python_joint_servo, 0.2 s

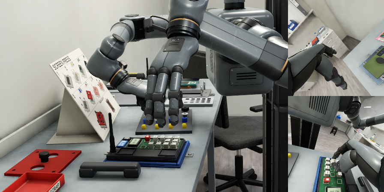R joints 89 26 -78 96 142 -75 -66, 312 127 109, -31 -9 -95, -82 53 22, 1, tips 16 34 123, 24 57 125, 6 44 70, -13 40 62. L joints -42 61 65 134 53 -106 61, 283 598 248, -2 2 -100, -39 -92 -1, 96, tips 17 13 122, 29 -106 123, 6 -107 125, -18 -107 121. Torso joints 635. Base. Camera 297 1381 460, 4 -97 -23, -100 -2 -6
right.servo_j([1.554, 0.448, -1.355, 1.672, 2.480, -1.301, -1.156])
right.gripper.move(0.001)
right.move_thumb(0.016, 0.034, 0.123)
right.move_index(0.024, 0.057, 0.125)
right.move_middle(0.006, 0.044, 0.070)
right.move_ring(-0.013, 0.040, 0.062)
left.servo_j([-0.731, 1.065, 1.127, 2.332, 0.927, -1.843, 1.071])
left.gripper.move(0.096)
left.move_thumb(0.017, 0.013, 0.122)
left.move_index(0.029, -0.106, 0.123)
left.move_middle(0.006, -0.107, 0.125)
left.move_ring(-0.018, -0.107, 0.121)
torso.move(0.635)
base.move(0.000, 0.000, 0.000)

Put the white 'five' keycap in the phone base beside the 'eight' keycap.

right.servo_j([1.532, 0.343, -1.377, 1.584, 2.447, -1.276, -1.173])
right.gripper.move(0.000)
right.move_thumb(0.018, 0.040, 0.122)
right.move_index(0.024, 0.052, 0.123)
left.servo_j([-0.732, 1.063, 1.124, 2.335, 0.925, -1.842, 1.074])
torso.move(0.636)
